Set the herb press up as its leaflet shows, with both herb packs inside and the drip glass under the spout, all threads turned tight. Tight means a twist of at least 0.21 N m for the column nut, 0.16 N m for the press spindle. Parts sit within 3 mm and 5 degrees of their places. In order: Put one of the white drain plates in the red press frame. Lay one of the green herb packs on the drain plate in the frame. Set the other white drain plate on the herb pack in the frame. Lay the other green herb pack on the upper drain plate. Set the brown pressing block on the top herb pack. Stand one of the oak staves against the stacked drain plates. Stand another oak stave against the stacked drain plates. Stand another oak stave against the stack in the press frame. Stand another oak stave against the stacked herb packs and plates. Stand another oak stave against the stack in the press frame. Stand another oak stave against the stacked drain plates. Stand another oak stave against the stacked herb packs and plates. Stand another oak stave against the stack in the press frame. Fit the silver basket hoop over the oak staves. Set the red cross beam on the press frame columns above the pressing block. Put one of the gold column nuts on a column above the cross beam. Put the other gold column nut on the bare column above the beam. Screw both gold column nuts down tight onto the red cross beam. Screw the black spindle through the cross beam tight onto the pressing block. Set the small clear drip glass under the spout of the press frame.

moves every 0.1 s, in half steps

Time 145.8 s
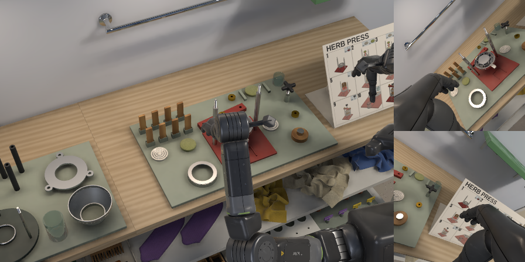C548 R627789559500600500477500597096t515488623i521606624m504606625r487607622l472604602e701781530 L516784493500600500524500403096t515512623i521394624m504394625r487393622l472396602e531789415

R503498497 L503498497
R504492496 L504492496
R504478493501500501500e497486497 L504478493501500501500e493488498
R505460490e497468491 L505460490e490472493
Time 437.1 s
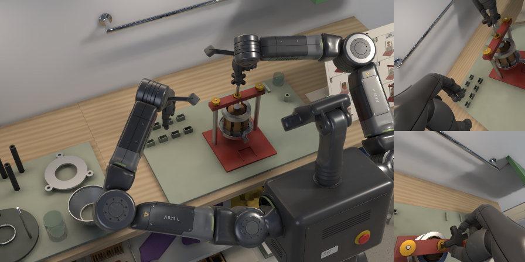C548 R530785564499600499509501600009t515529625i515561625m506545562r490543556l478542551e607744545 L477786523500600500490500400041t515481624i524426625m506425625r490460566l478461559e449768431

R503510499
R503510499
R503510499
R503510499
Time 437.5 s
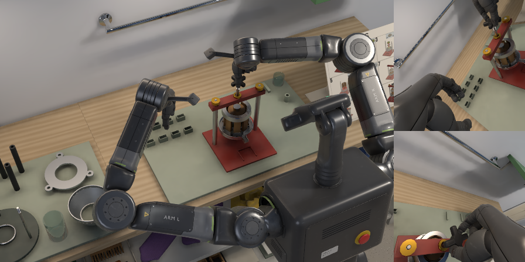C548 R530787564499600499509501600009t515529625i515561625m506545562r490543556l478542551e608745545 L477786523500600500490500400041t515481624i524426625m506425625r490460566l478461559e449768431

R503512499
R503512499
R503510499
R503508499
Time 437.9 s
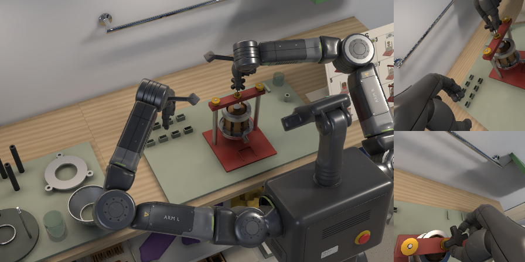C548 R530790564499600499509501600009t515529625i515561625m506545562r490543556l478542551e607747546 L477786523500600500490500400041t515481624i524426625m506425625r490460566l478461559e449768431

R503510499
R503510499
R503510499
R503510497
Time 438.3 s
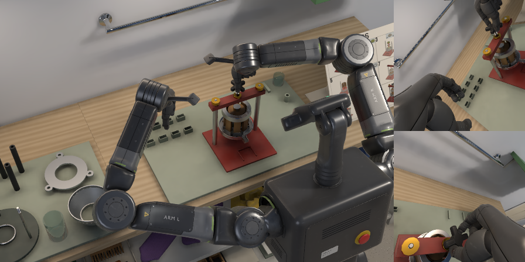C548 R530792564499600499509501600009t515529625i515561625m506545562r490543556l478542551e607748547 L477786523500600500490500400041t515481624i524426625m506425625r490460566l478461559e449768431

R505510498
R504510500
hold
R503500499
Rt502516495i502487496
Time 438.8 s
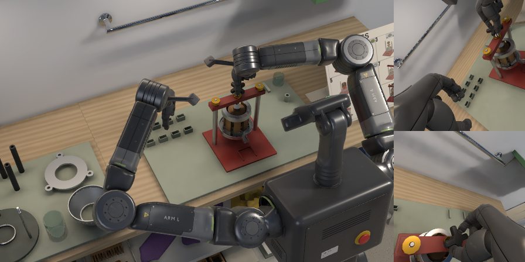C548 R530794564499600499509501600009t515529625i515561625m506545562r490543556l478542551e608749547 L477786523500600500490500400041t515481624i524426625m506425625r490460566l478461559e449768431

hold
Rt502515495i502488496
R503500497t501507498i501494498
R502498495503500499500t500500501i500499500
Rt500499500i500501500
R502498495t500498500i500501500
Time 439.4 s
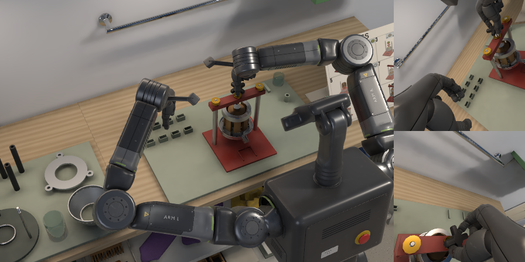C548 R530794563500600500509500600011t515528625i515563626m506545562r490543556l478542551e607748547 L477786523500600500490500400041t515481624i524426625m506425625r490460566l478461559e449768432

Rt500498500i500501500
R502498495t500496500i500502500
R502498495t500492500i500510499m500500502r500499504l500499501
R503498493t500488500i500517499m500499507l500498505
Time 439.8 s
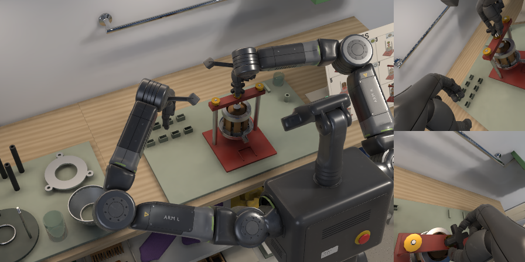C548 R530794563500600500509500600017t515523625i515567626m506545563r490542557l478542551e607748547 L477786523500600500490500400041t515481624i524426625m506425625r490460566l478461559e449768431

R516498485502496501500t500487500i500520499m500499509r500497504l500499504e512490497
R534498474502492501500t500492500i500510500m500499508r500499505l501499506
R541498457500488500500i500502500m500500505r500499505
R534496445500488500500r500500504l501499504
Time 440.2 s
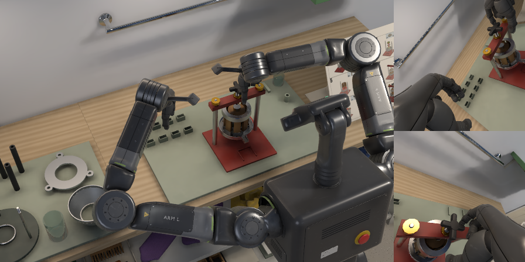C548 R535794557500600500503500600038t515512625i516585625m506543573r490540564l479539558e612746547 L477786523500600500490500400041t515481624i524426625m506425625r490460566l478461559e449768432

R510498439500486500500
R486498443500486500500i499496501m500500501r500500501
R464500457498486499500
R454498481498488499500i500495501
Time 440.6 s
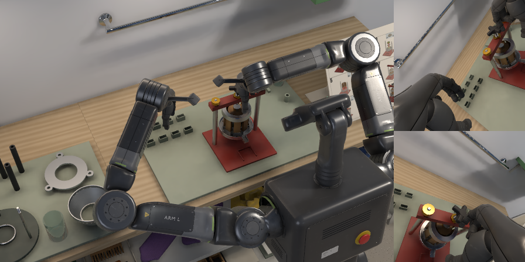C548 R532794547500600500494500600037t515511625i514583626m506543574r490540566l479539559e610745546 L477786523500600500490500400041t515481624i524426625m506425625r490460566l478461559e449768431

R455500508500486500500i501496500
R464500532499486502500e480508500
R483500547499486502500
R504498554499486502500i501502500
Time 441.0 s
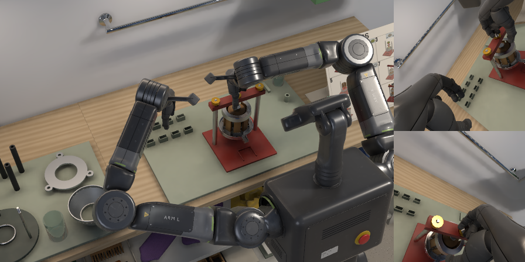C548 R525794553500600500485500599034t515511625i515578626m506543574r490540566l479539559e607747546 L477786523500600500490500400041t515481624i524426625m506425625r490460566l478461559e449768432

R528500550500488500500
R548500539500488500500i501504500
R558500518500486500500i500505500
R562498493500486500500i499505499
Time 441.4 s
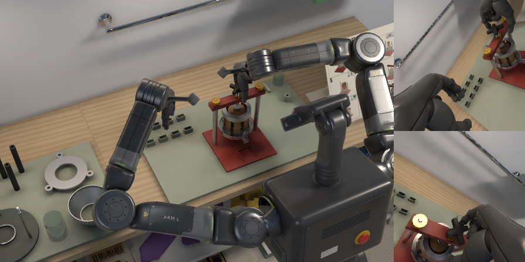C548 R533794560500600500476500597037t515512625i516583626m506543574r490540566l479539559e617750550 L477786523500600500490500400041t515481624i524426625m506425625r490460566l478461559e449768431

R553498471502488501500
R537496453500488500500
R511498446500488500500i499497500e509490495
R486498448500486500500i499496500e484488491
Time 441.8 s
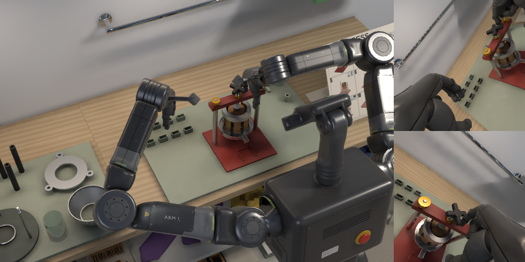C548 R539794552500600501468499595038t515511625i514586625m506543574r490540566l479539559e624749551 L477786523500600500490500400041t515481624i524426625m506425625r490460566l478461559e449768431

R466500463500486500500i500495501e468492492
R454498481498486499500i501495501
R455498508500486500500
R461500528500486500500i501498500
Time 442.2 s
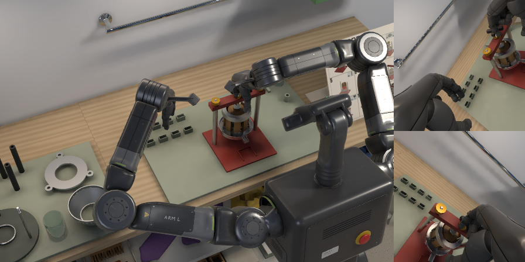C548 R531794549500600500460500592036t515511625i514580626m506543574r490540566l479539559e617748550 L477786523500600500490500400041t515481624i524426625m506425625r490460566l478461559e449768431

R479502546500486500500
R499500555499486502500i501501500
R525500555499488502500i501503500
R546498543499488502500
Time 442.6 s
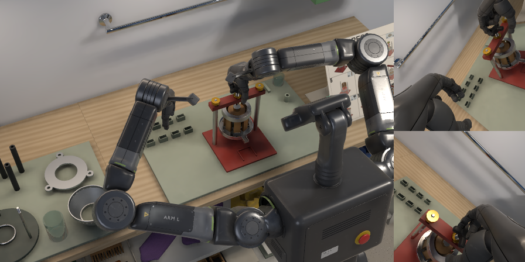C548 R529795558500600500452500588034t515512625i516578625m506543574r490540566l479539559e620753553 L477786523500600500490500400041t515481624i524426625m506425625r490460566l478461559e449768431

R559498520500488500500i500504500e564510509
R563498498500486500500i499503500e566504504
R554498474500486500500
R538498456500486500500i499499500
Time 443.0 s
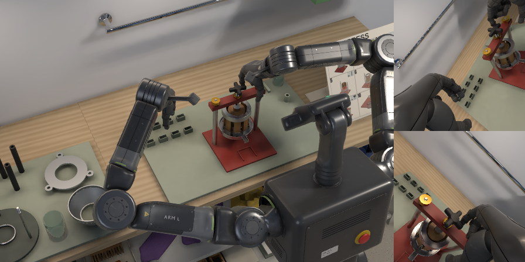C548 R541795558499600500443500582038t515512625i515586625m506543574r490540566l479539559e632754554 L477786523500600500490500400041t515481624i524426625m506425625r490460566l478461559e449768431

R513498447500488500500i499497500
R490498449500488500500i499496500
R469498462500486500500i500496500
R456498480500486500500i501496500
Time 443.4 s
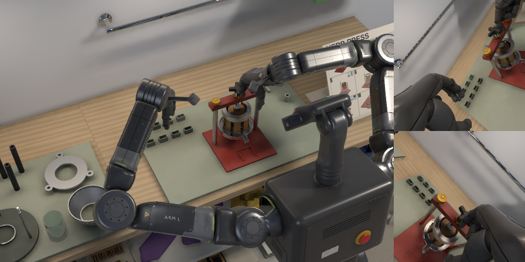C548 R538795550499600500436499577036t515511625i514582625m506543574r490540566l479539559e631754554 L477786523500600500490500400041t515481624i524426625m506425625r490460566l478461559e449768431

R452500504500486500500
R457502527500486500500
R475502546500486500500i501501500
R496502557500486500500i501502500e513520510
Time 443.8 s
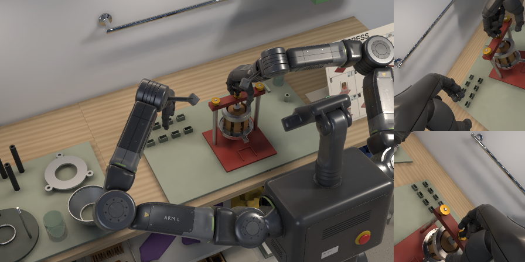C548 R531795555500600500429500571035t515511625i515579625m506543574r490540566l479539559e625756555 L477786523500600500490500400041t515481624i524426625m506425625r490460566l478461559e449768431

R523500556500488500500i501503500e535518509
R543498546500488500500i500504500
R556498526500488500500i499504500
R561498501500488500500
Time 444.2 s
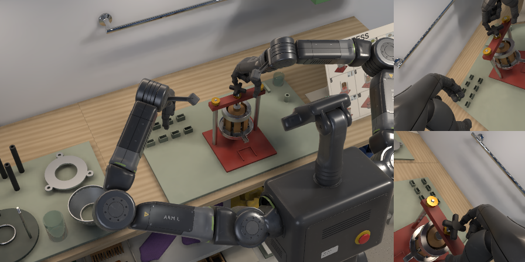C548 R536795563500600500424500565037t515512625i516585625m506543574r490540566l479539559e634760556 L477786523500600500490500400041t515481624i524426625m506425625r490460566l478461559e449768431

R554498478500486500500
R539498458500486500500i499497500
R516498450500486500500i500496500
R493498448500488500500i500495500
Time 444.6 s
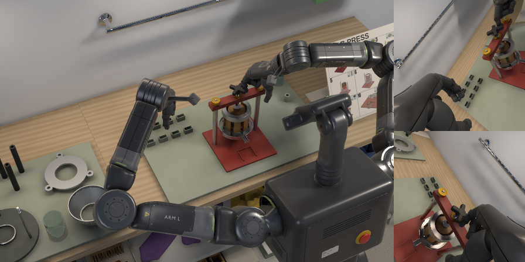C548 R544795556500600501418499557037t515511625i514584625m506543574r490540566l479539559e641761556 L477786523500600500490500400041t515481624i524426625m506425625r490460566l478461559e449768431

R470498460500486500500e473492501
R454500477498486499500e458490501
R450500504498486499500i502499501e454500503
R455500526500486500500
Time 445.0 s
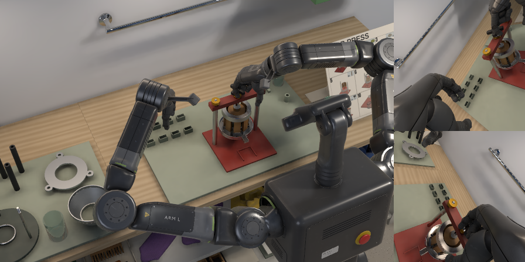C548 R535795553500600500413500550035t515511625i515579626m506543574r490540566l479539559e634760556 L477786523500600500490500400041t515481624i524426625m506425625r490460566l478461559e449768431

R473500545500486500500
R492500556499488502500i500503500
R518498557499488502500
R539498549502488501500i499504500
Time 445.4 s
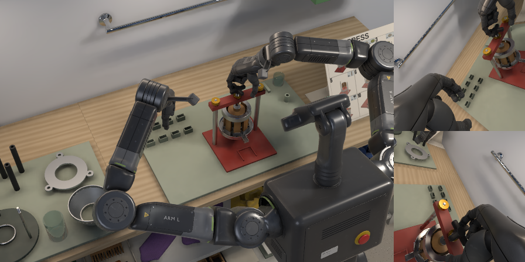C548 R533796562500600500409500542035t515512625i516580626m506543574r490540566l479539559e633764558 L477786523500600500490500400041t515481624i524426625m506425625r490460566l478461559e449769432

R553498529502488501500i499503499
R560498508500488500500i499500499
R554498483500486500500i499498499e551506495
R542498462500486500500i499496500
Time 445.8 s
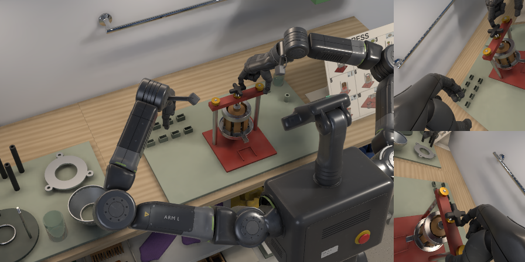C548 R544796564500600500406500533038t515511625i515586625m506543574r490540566l479539559e642767558 L477786523500600500490500400041t515481624i524426625m506425625r490460566l478461559e449768431

R517498448500486500500
R495500449500486500500i501496501
R470500460500486500500i501497501
R454500477500486500500i501498500
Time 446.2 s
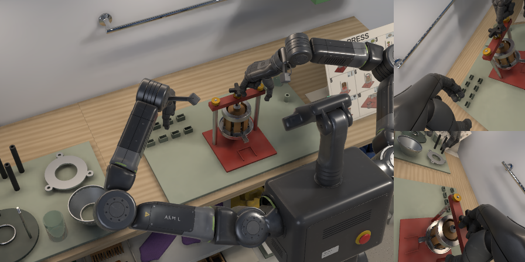C548 R542796555499600501403499525036t515511625i514581626m506543574r490540566l479539559e643767558 L477786523500600500490500400041t515481624i524426625m506425625r490460566l478461559e449768431

R450500499498486499500i501499500
R452500522498486499500
R468500542500488500500i501503500
R486500555502488501500
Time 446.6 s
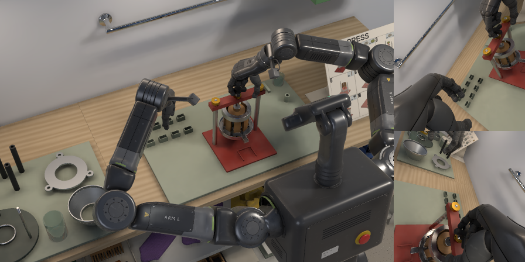C548 R533796560500600500401500516035t515511625i516579625m506543574r490540566l479539559e633768560 L477786523500600500490500400041t515481624i524426625m506425625r490460566l478461559e449768431

R495500544502490501500i500504500
R489498519500494500500i499504500e482500501
R484498497500496500500e481492498
R485496489500494500500
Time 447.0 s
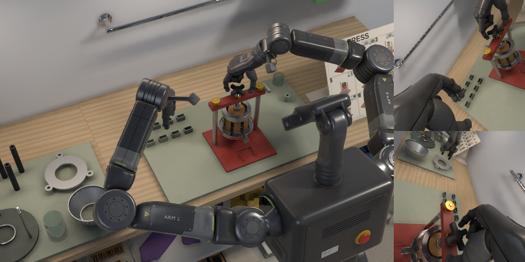C548 R531796564500600500401500511037t515511625i515583625m506543574r490540566l479539559e630769560 L477786523500600500490500400041t515481624i524426625m506425625r490460566l478461559e449768431

Ri500499500
R500498496
hold
hold
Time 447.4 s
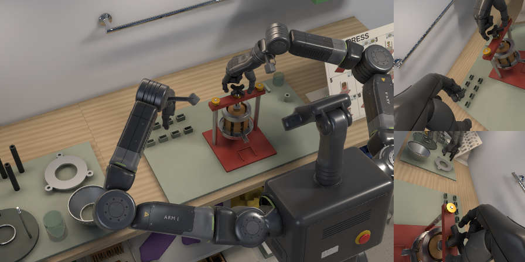C548 R530796563500600500400500509036t515511625i515582625m506543574r490540566l479539559e629769560 L477786523500600500490500400041t515481624i524426625m506425625r490460566l478461559e449768431

hold
hold
R503498499
hold
R503498499
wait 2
R503496497502502501500t500502500i500497500
R503496497502504501500t500504500i500495500
R503498497500504500500
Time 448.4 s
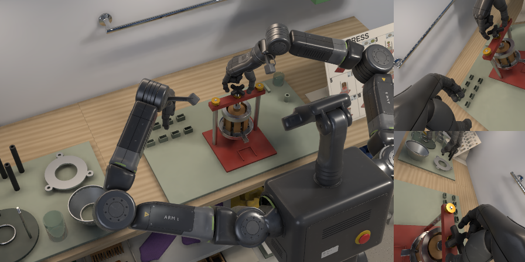C548 R530796563500600501401500511032t515514625i515579625m506543574r490540566l479539559e629769560 L477786523500600500490500400041t515481624i524426625m506425625r490460566l478461559e449768431

R503498499t500504500i500495500
R503498499t500504500i500495500
Rt500504500i500495500
Rt500504500i500495500
